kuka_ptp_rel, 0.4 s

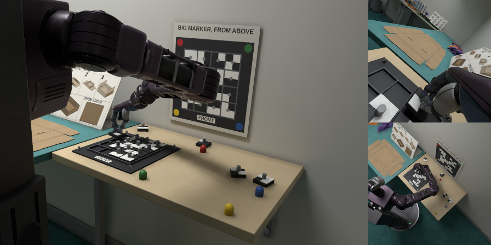R joints 67 37 -85 90 102 -43 -36, 488 -15 59, -7 15 -99, 24 96 13, 5, tips 12 30 105, 21 47 106, 5 48 105, -8 34 50, -18 34 45. Torso joints 644. Base. Camera -483 -465 404, 94 21 -28, 23 -97 6

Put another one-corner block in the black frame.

PTP_REL {A1 -3.16, A2 -0.20, A3 2.13, A4 -2.98, A5 3.89, A6 -0.47, A7 -6.78}
GRIP(0.0)
